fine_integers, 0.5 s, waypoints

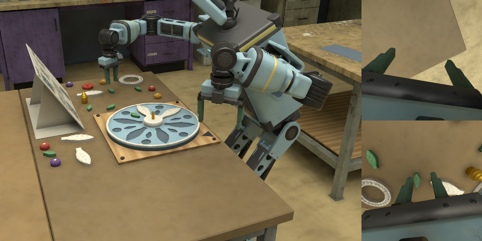R 536 -349 81, 0 0 -100, 87 49 0, 39. L 422 496 242, 0 0 -100, -69 72 0, 110. Base. Camera 1000 1500 835, -36 -81 -46, -92 40 1
53603,-34858,8061,-15766,-27108,-23,3858,42203,49587,24245,-11705,29153,52,11000,0,0,0

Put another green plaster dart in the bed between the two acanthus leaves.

53804,-38254,6992,-15816,-27125,-9,3858,42268,49501,24296,-11705,29151,52,11000,3,3,-1
